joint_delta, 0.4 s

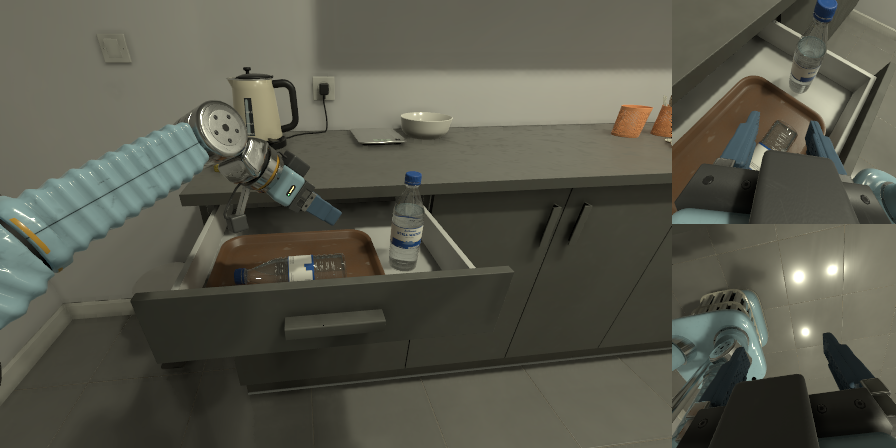R joints 74 -23 27 74 -3 111 -50, 230 -434 201, 0 0 -100, 0 -100 0, 94. L joints -14 22 22 70 -1 58 -35, 556 -41 180, 37 -65 -67, -89 -46 -5, 60. Torso joints 251. Camera 62 -11 421, 87 -10 -49, -11 -99 0

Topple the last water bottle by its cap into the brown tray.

L328516430503368322774503
